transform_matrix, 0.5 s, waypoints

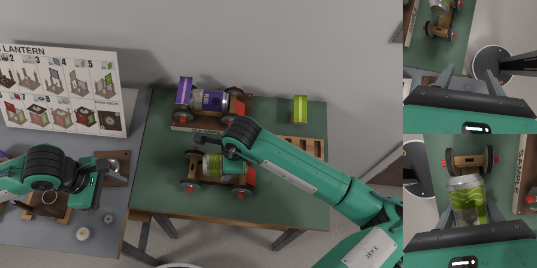R 471 -239 113, 2 16 -99, 100 -9 1, 64. L 383 32 228, -8 -47 -88, -98 18 0, 66. Camera 142 -183 1046, 42 0 -91, -9 -100 -4
right matrix: 0.091 0.996 0.020 0.471 0.983 -0.093 0.161 -0.239 0.162 0.005 -0.987 0.113; gripper: 0.064
left matrix: -0.157 -0.984 -0.079 0.383 -0.865 0.176 -0.470 0.032 0.477 -0.005 -0.879 0.228; gripper: 0.066

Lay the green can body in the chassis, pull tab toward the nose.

right matrix: 0.203 0.979 0.037 0.479 0.962 -0.206 0.177 -0.217 0.181 0.000 -0.983 0.083; gripper: 0.054
left matrix: -0.157 -0.984 -0.079 0.382 -0.865 0.176 -0.470 0.032 0.477 -0.005 -0.879 0.228
